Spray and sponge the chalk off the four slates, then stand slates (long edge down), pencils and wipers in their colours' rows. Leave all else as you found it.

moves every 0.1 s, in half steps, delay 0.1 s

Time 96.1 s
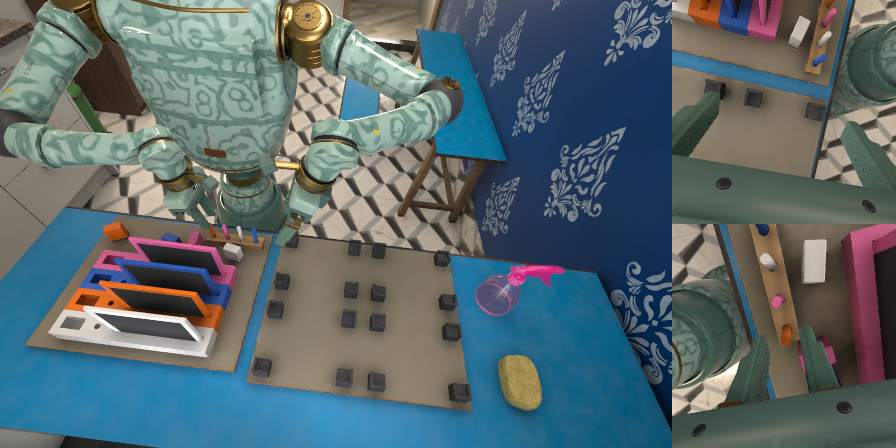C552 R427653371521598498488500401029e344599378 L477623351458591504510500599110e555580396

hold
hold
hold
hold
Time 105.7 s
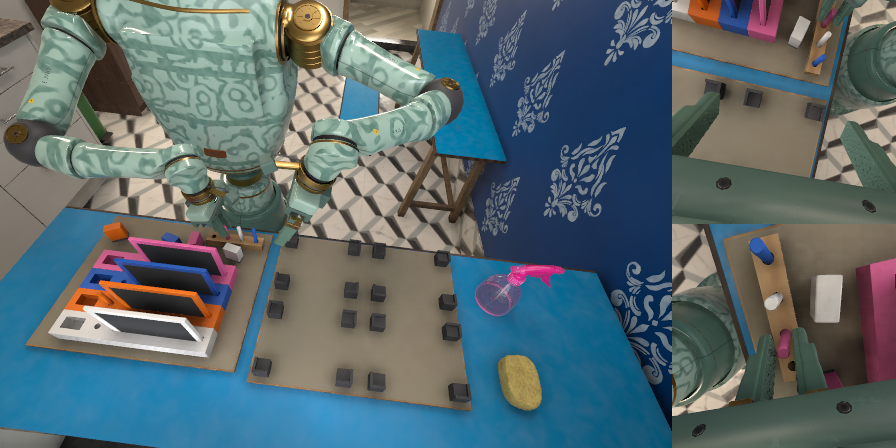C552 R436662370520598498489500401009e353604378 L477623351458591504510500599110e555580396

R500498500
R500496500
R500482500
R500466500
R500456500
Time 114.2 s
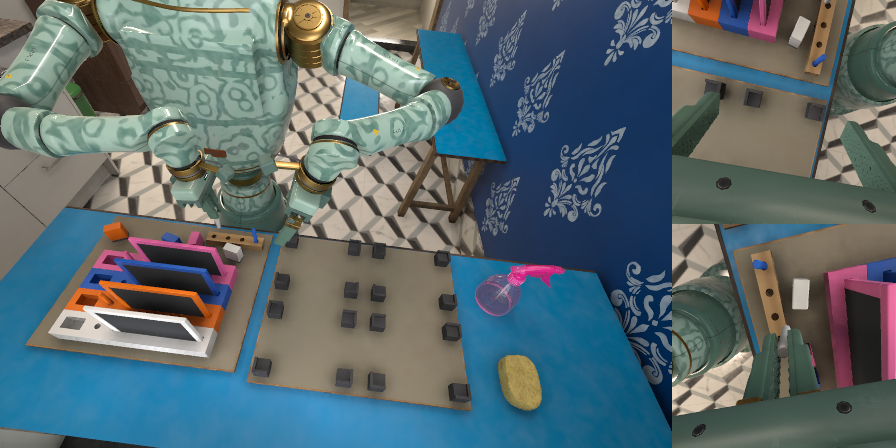C552 R434637364513599500492501400009e355586370 L477623351458591504510500599110e555580396

R419446453
R418454448501500504500
R418462442
R417468438
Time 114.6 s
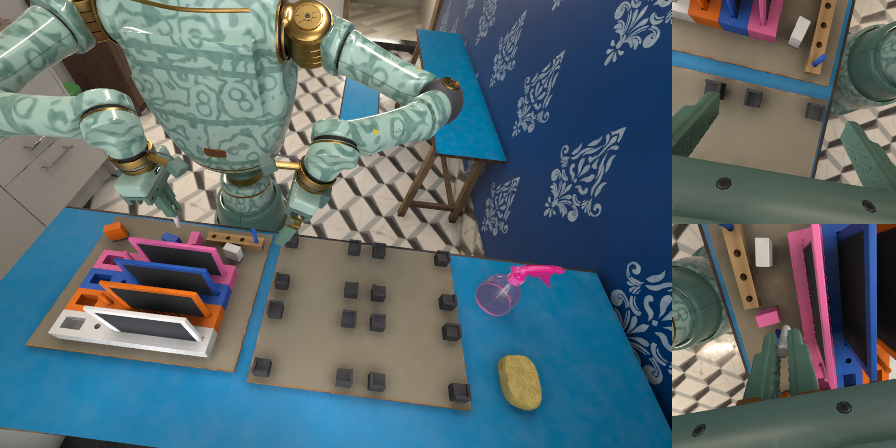C552 R418625354510600500493501400009e343576372 L477623351458591504510500599110e555580396

R420480434e463498516
R422490429e473506512
R427506426e482516511
R430518423e491520508
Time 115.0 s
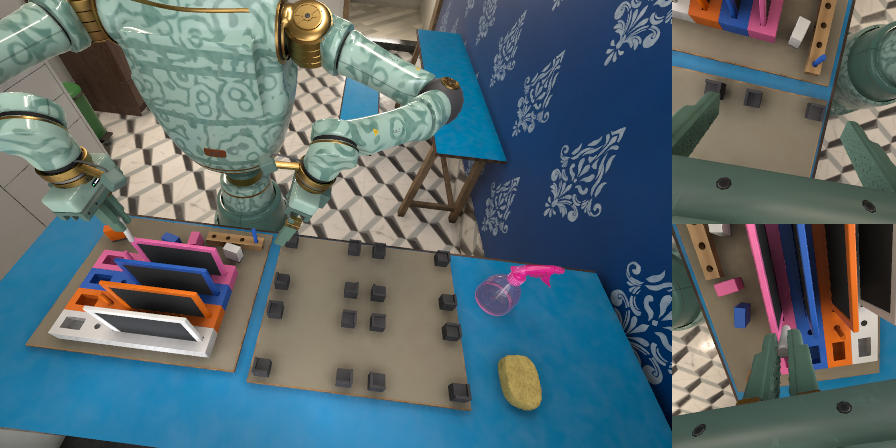C552 R399621337509600500493501400009e333576375 L477624351458591504510500599110e555580396

R437534423499500497500
R446548426497502495500
R457562430497502495500
R466572436496502492500
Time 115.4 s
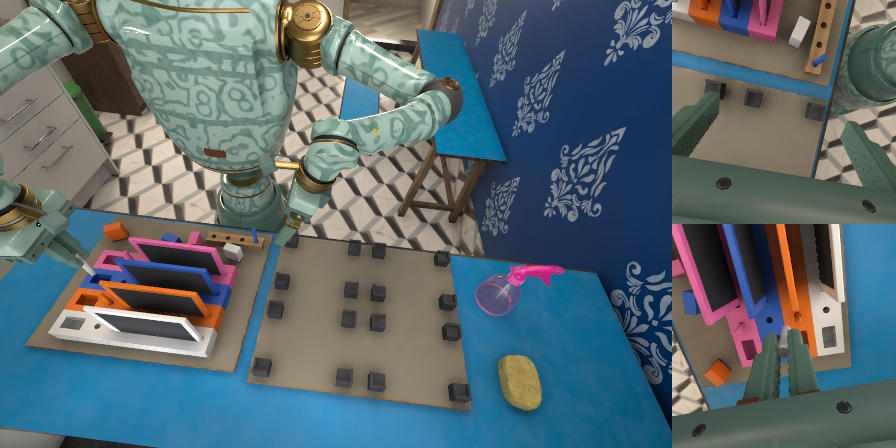C552 R387627322512599500492501400009e334581376 L477623351458591504510500599110e555580396

R477584448496504492500
R485586462495504490500
R493572475494502492500
R500550487496502494500
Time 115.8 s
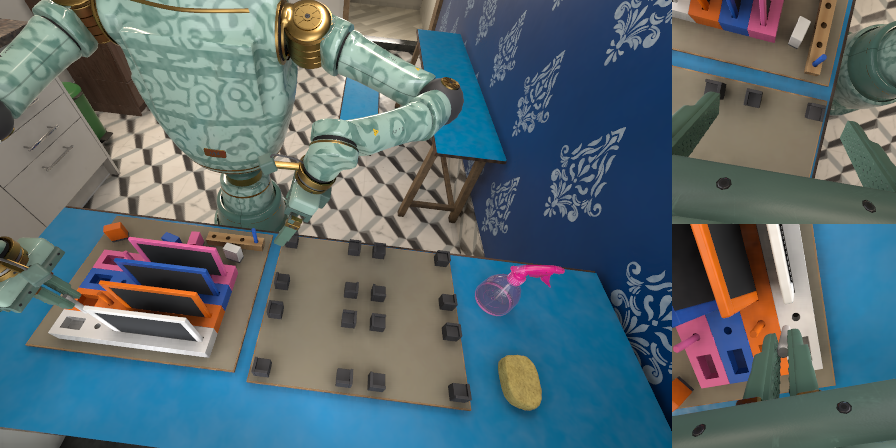C552 R381646309519598499490501401009e341592376 L477624351458591504510500599110e555580396

R503526497
hold
R502500501
R500500500
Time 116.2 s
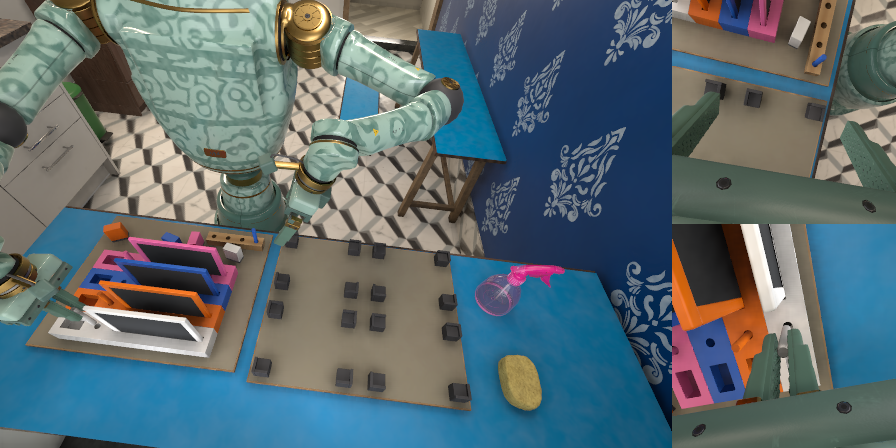C552 R382650308521598497489499401009e342593376 L477623351458591504510500599110e555580396

R500502500
R500510500
R498522499502500501500
R498528499
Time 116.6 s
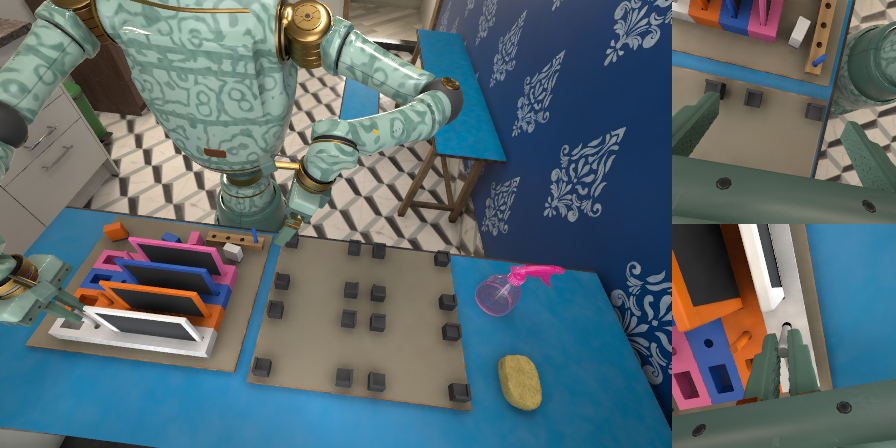C552 R382652308521598497489499401009e342594376 L477623351458591504510500599110e555580396

R500532500
R500532500
R502530501
R500516500
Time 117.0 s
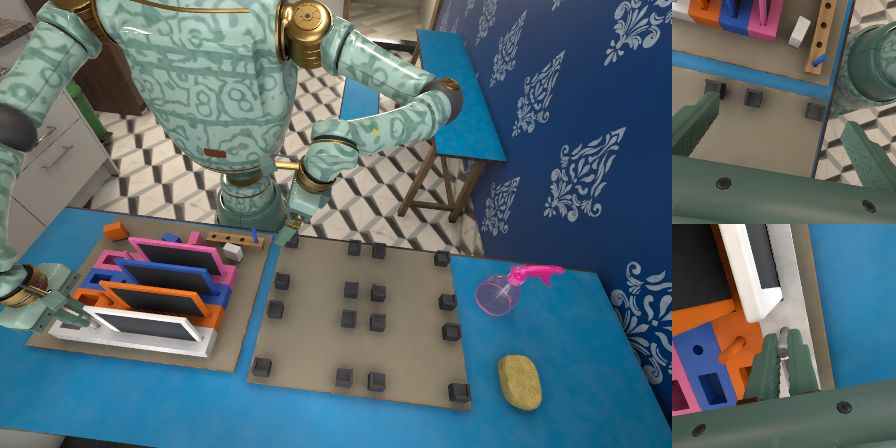C552 R381659308521598498489500401009e345596376 L477623351458591504510500599110e555580396

R499504502
hold
hold
R499502502500500500517
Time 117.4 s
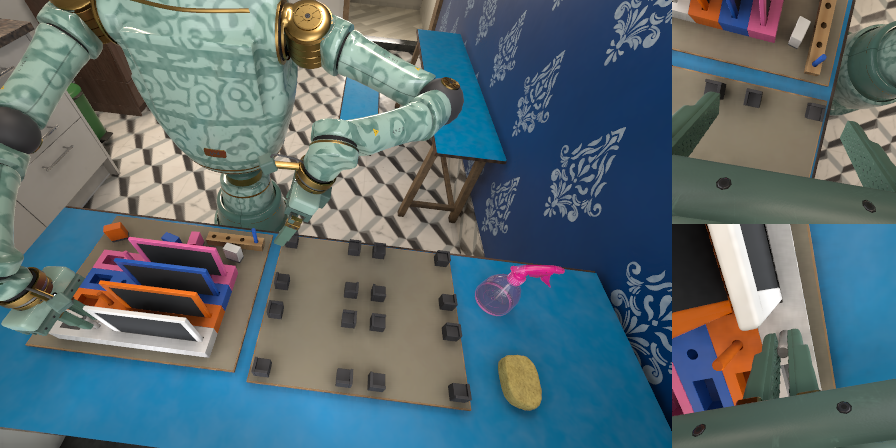C552 R382661308521598498489500401009e346597376 L477623351458591504510500599110e555580396

hold
hold
hold
R500494500
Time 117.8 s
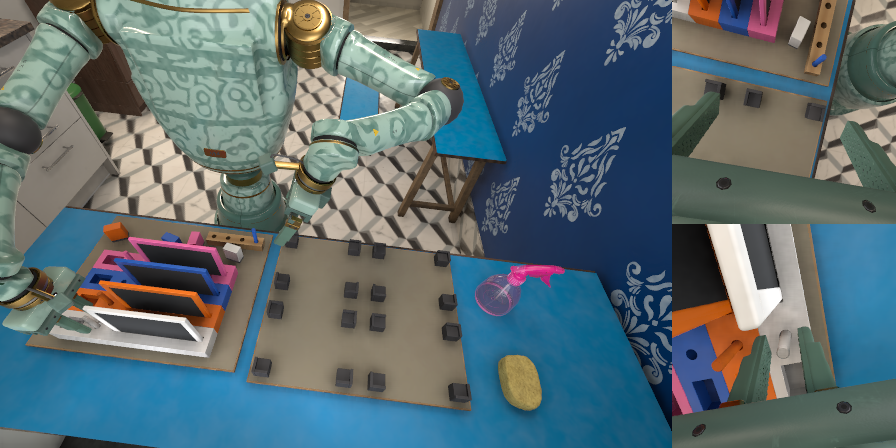C552 R382661308521598498489500401026e346598376 L477623351458591504510500599110e555580396

R500472500
R499446502
R504422514499496502500
R511408531499492504503
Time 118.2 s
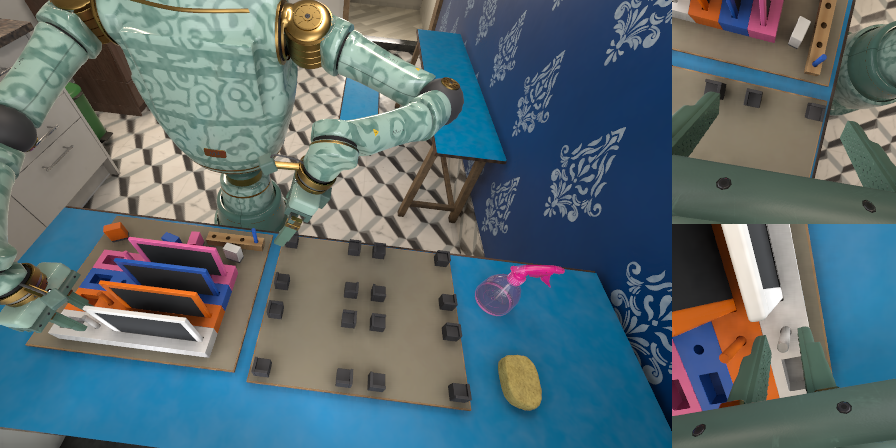C552 R382653308520598498490500401026e342594376 L477623351458591504510500599110e555580396

R523412554499492504500e446464510
R536426572499492504500
R549446583
R561462585500496500500
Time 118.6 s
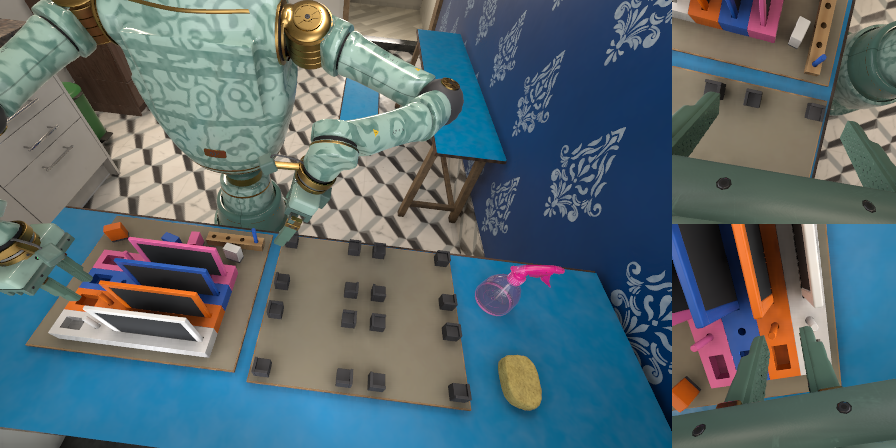C552 R387636321517598496495497400029e331588379 L477623351458591504510500599110e555580396

R572478582
R580488578502498501500
R587498576
R591508571
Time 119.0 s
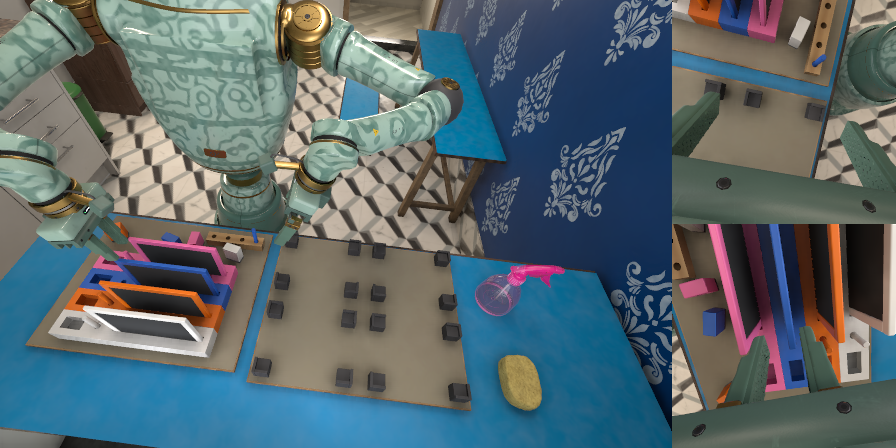C552 R400632336517598496496497400029e331586378 L477623351458591504510500599110e555580396

R594516566
R594520562
R595526556501502498500
R595532551e573530488
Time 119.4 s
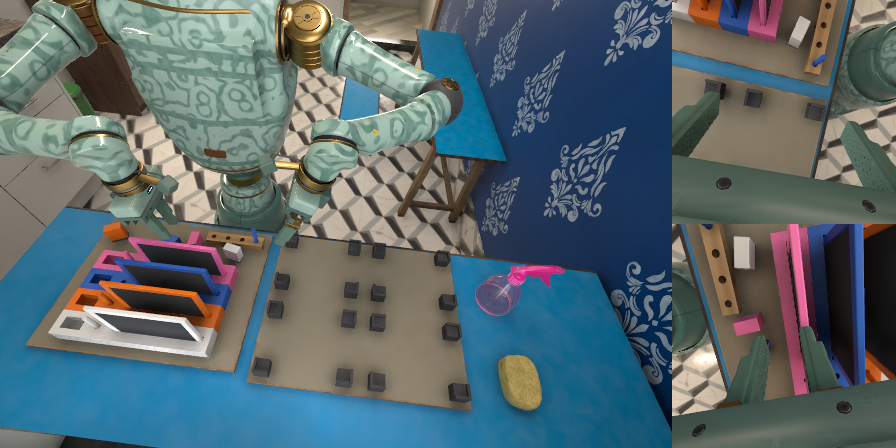C552 R419635351517599497497498400029e342587374 L477623351458591504510500599110e555580396

R596538548501502496500
R595540543501504496500
R591546538501504496500
R588548534501506496500
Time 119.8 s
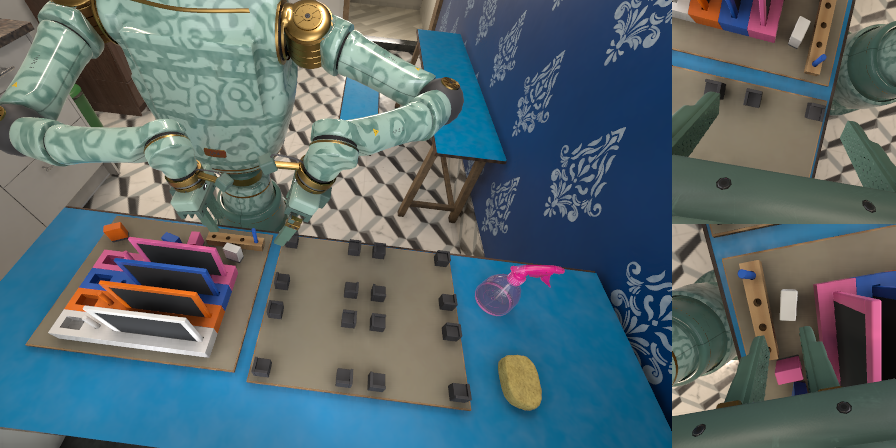C552 R442644363518598498494499400029e363595373 L477624351458591504510500599110e555580396

R568544524501506496500
R544536514499506496500
R519520506499504496500
hold
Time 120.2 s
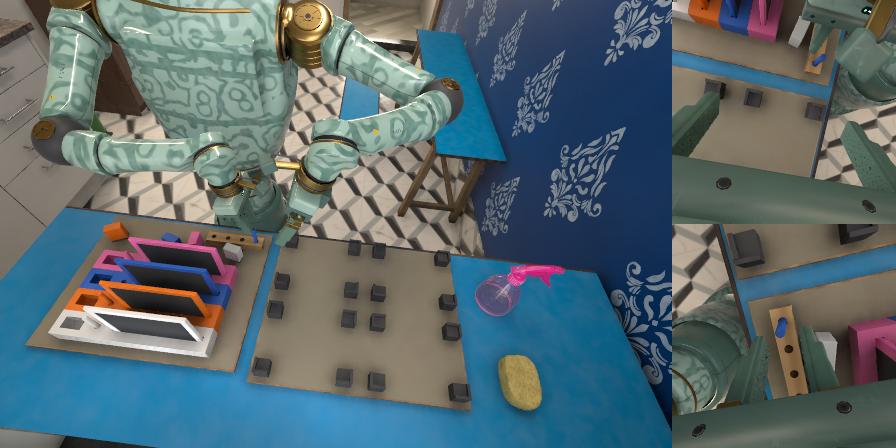C552 R454653367520598498490500401029e371600375 L477623351458591504510500599110e555580396

hold
R500500500500500500500
R500500500
R500502500
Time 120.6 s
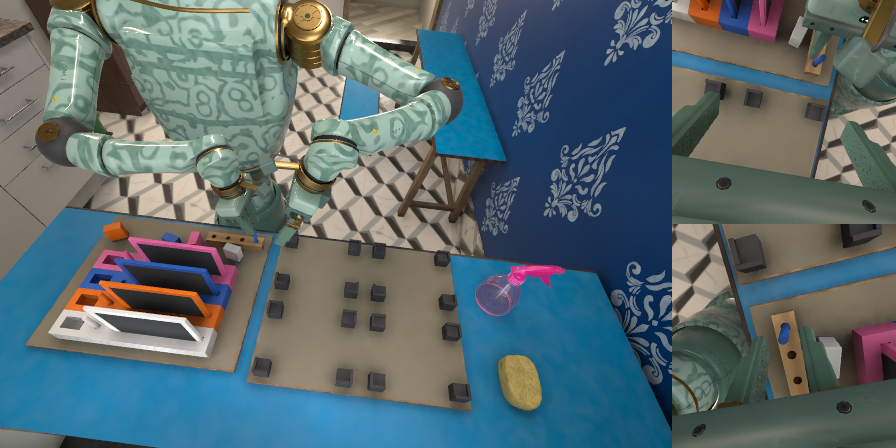C552 R455654367521598498489500401029e372601375 L477623351458591504510500599110e555580396

R499516502
R499534504
R499540504
R499536502
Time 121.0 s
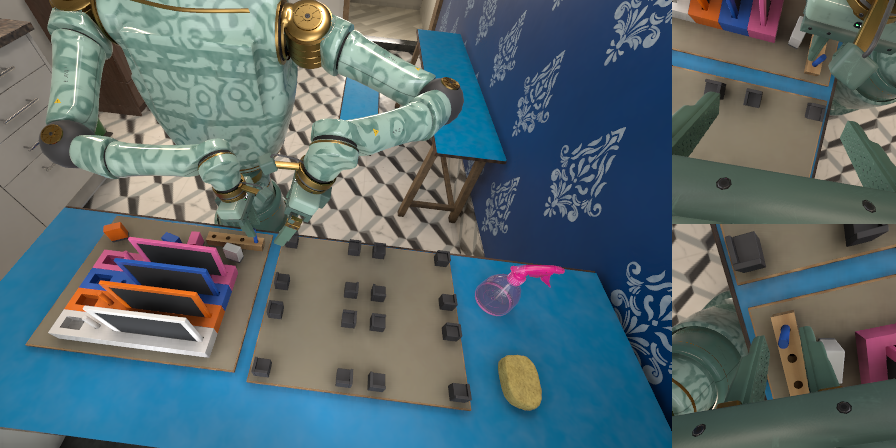C552 R455657368521598498489500401029e372603376 L477623351458591504510500599110e555580396

R499520502
R499508502
hold
hold
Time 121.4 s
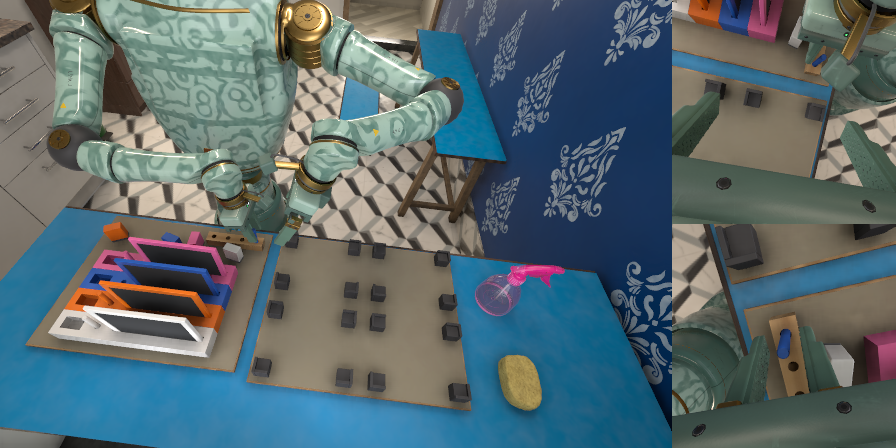C552 R455662368521598498489500401029e372606378 L477623351458591504510500599110e555580396

R500498500500500500479
hold
hold
hold
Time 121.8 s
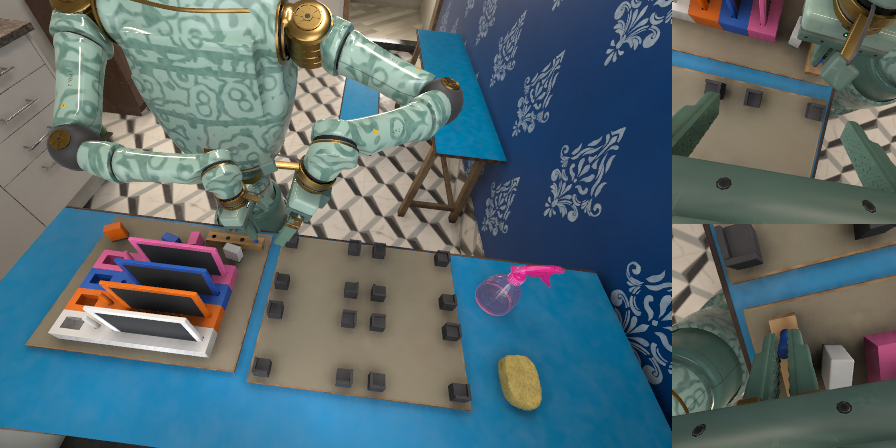C552 R455662368521598498489500401009e372606378 L477623351458591504510500599110e555580396

R499496502
R499480502
R500464500
R500452500
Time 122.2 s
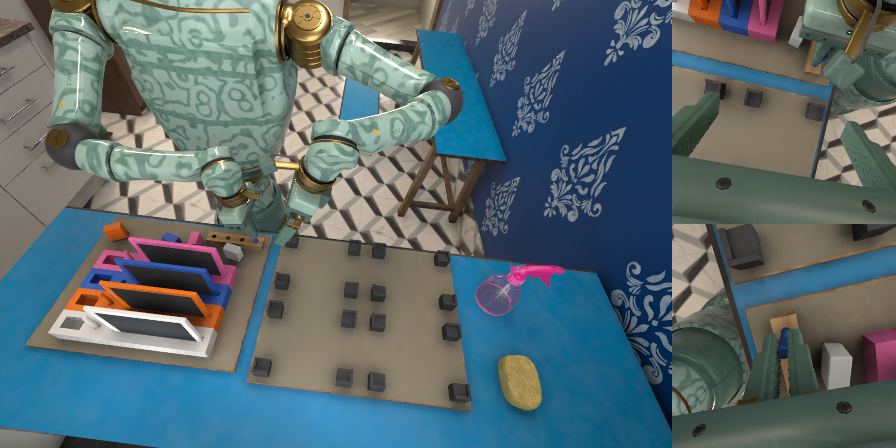C552 R455660368521598498489500401009e372605377 L477623351458591504510500599110e555580396

R493446502501500503500
R468440502504498514500
R441434502505496523500e481438475
R416436500507498523500
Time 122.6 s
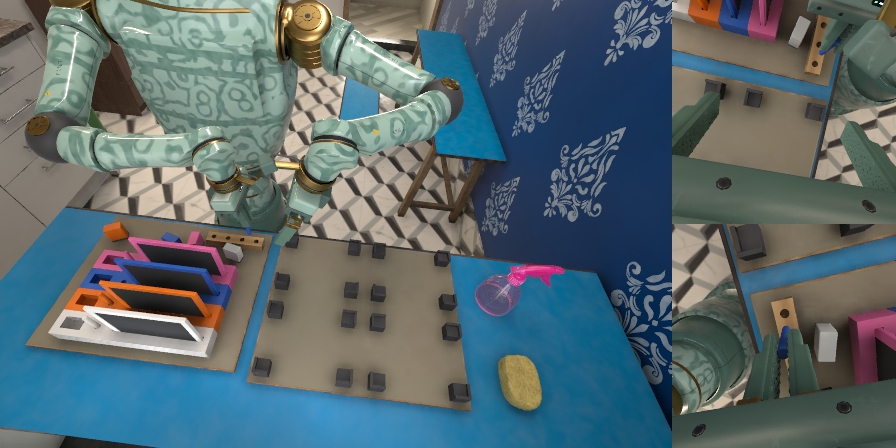C552 R449646368513599500491501400009e370593372 L477623351458591504510500599110e555580396

R402444498507498519500
R395452494506498514500
R392460489505498512500
R390466482503498509500e415468510
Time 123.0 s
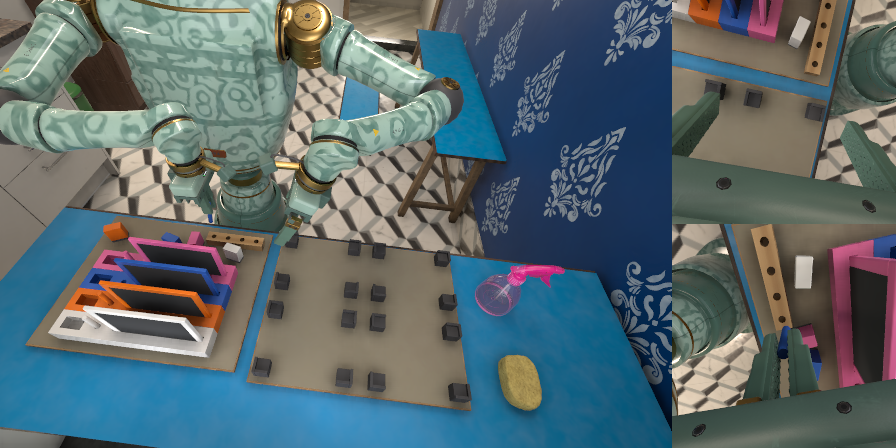C552 R430636367503600503491503400009e359584369 L477623351458591504510500599110e555580396

R390472475502500507500e412476520
R393482468503500505500e416486526
R395490462e421494531
R398502451e428508536
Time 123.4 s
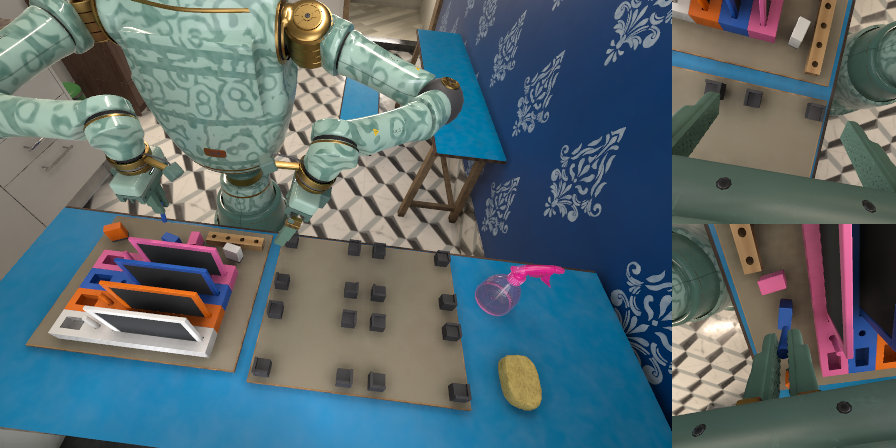C552 R404631359498600504492504400009e335579375 L477624351458591504510500599110e555580396

R407514443499500497500
R420530434498502493500
R435544429497502489500
R456562429495502484500
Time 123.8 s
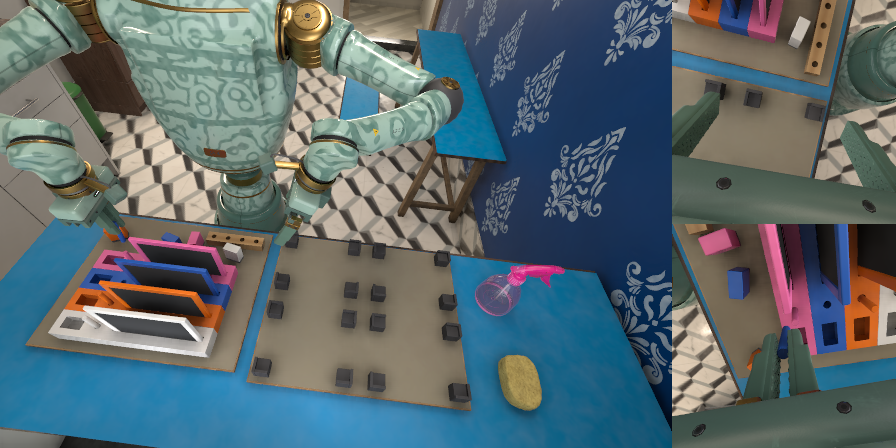C552 R387637345504600504491504400009e325585382 L477623351458591504510500599110e555580396

R475572435492504479500
R489564455492504479500
R499548477492504480500
R503526490
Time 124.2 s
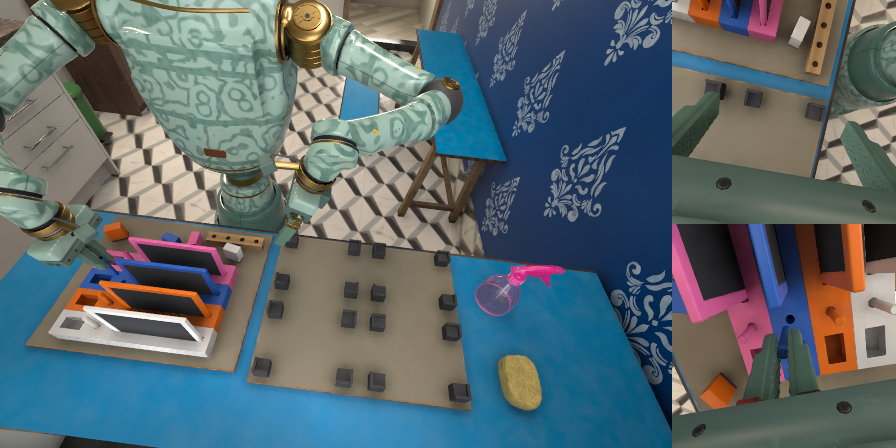C552 R384650334519598499489501401009e324597387 L477623351458591504510500599110e555580396

hold
R503500499498500499500
hold
hold
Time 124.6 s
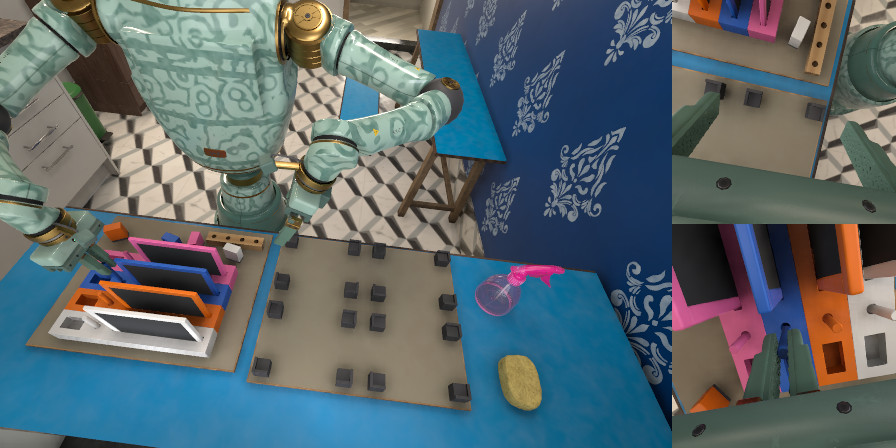C552 R384651334521598498489500401009e324598388 L477623351458591504510500599110e555580396

R499508504
R500518506
R501526504
R500532500
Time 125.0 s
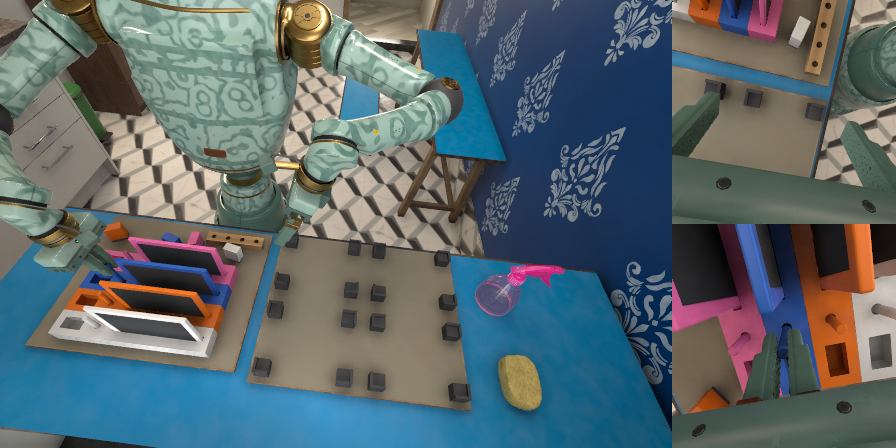C552 R384654334521598498489500401009e324599388 L477623351458591504510500599110e555580396

R500532500
R501530503
R501518503
hold
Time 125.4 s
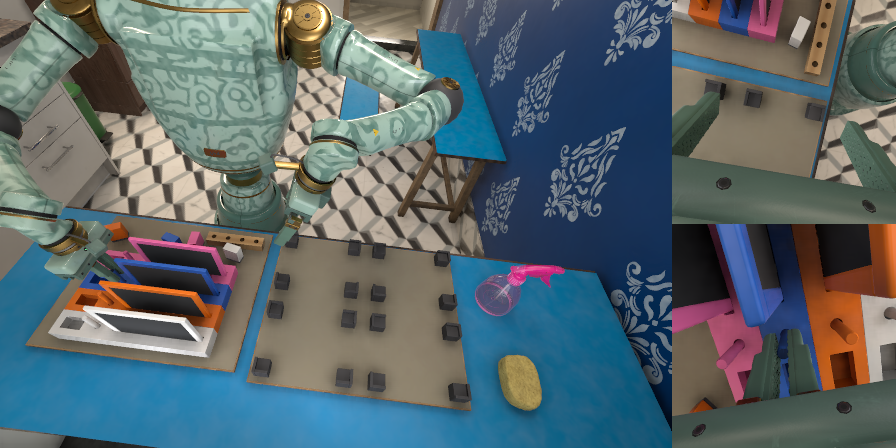C552 R384661334521598498489500401009e325603389 L477623351458591504510500599110e555580396

hold
R500498500500500500517
hold
hold
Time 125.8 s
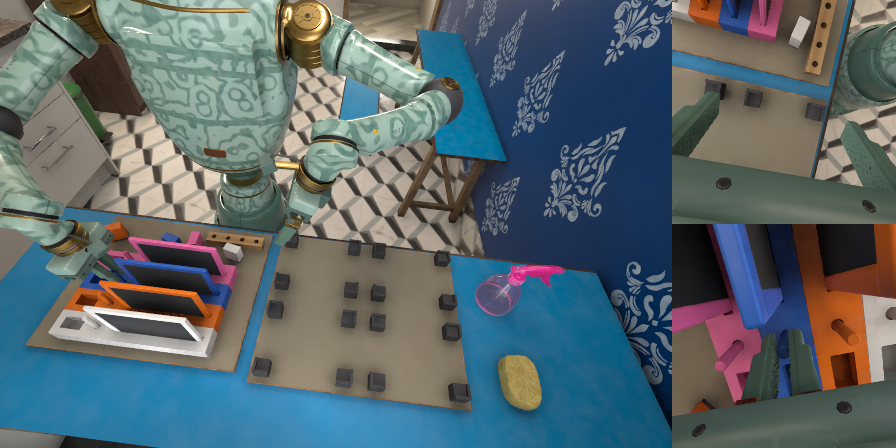C552 R384661334521598498489500401025e325603389 L477623351458591504510500599110e555580396

hold
R499496502
R499480502
R500458500
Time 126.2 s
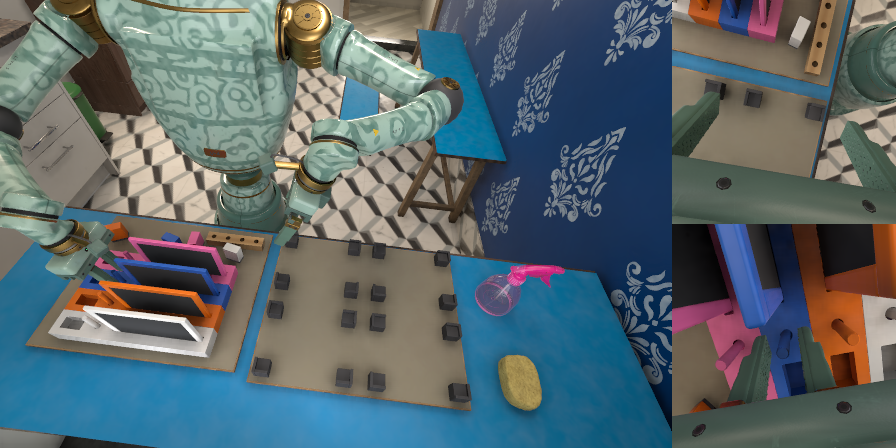C552 R384659334521598498489500401026e325602389 L477623351458591504510500599110e555580396

R497438501500496500500
R494430511500492500509
R479450539501484498500
R463478568501478498500
